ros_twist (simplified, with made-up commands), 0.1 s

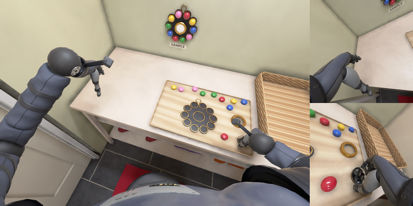R 277 -470 820, 0 0 -100, 47 -88 0, 40, tips 15 9 124, 15 85 125, 6 44 75, -10 40 67, -22 39 59. L 536 170 1047, 0 0 -100, -100 0 0, 96, tips 15 12 123, 21 -106 124, 4 -106 125, -13 -107 122, -28 -104 102. Camera 120 -9 1480, 55 -7 -83, -13 -99 0

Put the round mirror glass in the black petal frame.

right_twist: {linear: {x: 0.000, y: 0.000, z: 0.000}, angular: {x: 0.00, y: 0.00, z: 0.00}}
right_gripper: {position: 0.022}
right_thumb: {thumb_x: 0.000, thumb_y: 0.000, thumb_z: 0.000}
right_index: {index_x: 0.000, index_y: 0.000, index_z: 0.000}
right_middle: {middle_x: 0.000, middle_y: 0.000, middle_z: 0.000}
right_ring: {ring_x: 0.000, ring_y: 0.000, ring_z: 0.000}
right_little: {little_x: 0.000, little_y: 0.000, little_z: 0.000}
left_twist: {linear: {x: 0.000, y: 0.000, z: 0.000}, angular: {x: 0.00, y: 0.00, z: 0.00}}
left_gripper: {position: 0.096}
left_thumb: {thumb_x: 0.000, thumb_y: 0.000, thumb_z: 0.000}
left_index: {index_x: 0.000, index_y: 0.000, index_z: 0.000}
left_middle: {middle_x: 0.000, middle_y: 0.000, middle_z: 0.000}
left_ring: {ring_x: 0.000, ring_y: 0.000, ring_z: 0.000}
left_little: {little_x: 0.000, little_y: 0.000, little_z: 0.000}
